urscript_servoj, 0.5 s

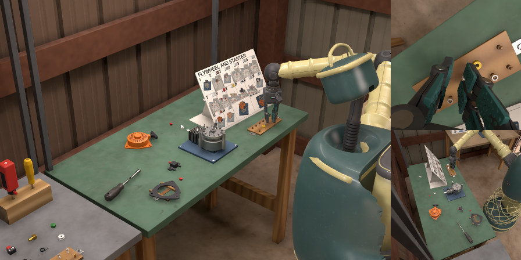R joints 143 68 31 109 -75 -78 -102, 647 -493 51, -1 0 -100, 75 67 -1, 19. Torso joints 517. Base. Camera -517 1448 1279, 56 -66 -50, -77 -64 0
servoj([2.5026, 1.1828, 0.5449, 1.9003, -1.3096, -1.3594, -1.7809])
rq_move(213)
set_torso([0.517])
set_base([0.000, 0.000, 0.0000])

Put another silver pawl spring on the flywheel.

servoj([2.4833, 1.2026, 0.5775, 1.9072, -1.3257, -1.3746, -2.5136])
set_base([0.000, 0.000, -0.0002])
